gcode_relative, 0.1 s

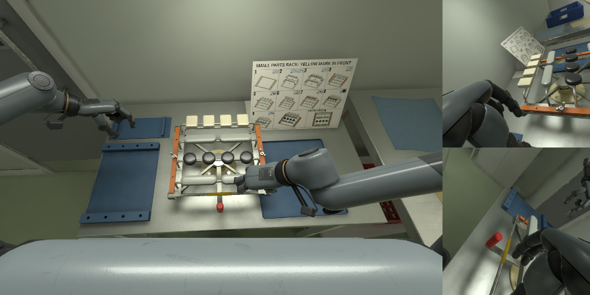R 304 -103 176, 10 -4 -99, 13 99 -3, 64, tips 17 6 124, 27 87 125, 6 86 125, -13 40 67. L 493 322 231, -12 -23 -97, -64 76 -11, 24, tips 17 -18 124, 26 -74 125, 6 -44 75, -13 -40 66. Base. Head 0 60. Camera 117 0 753, 50 0 -87, 0 -100 0

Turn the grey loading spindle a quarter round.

T1 G91 G1 X-8.2 Y24.5 Z-9.3 A-0.1 B-0.4 C5.6 S63.7
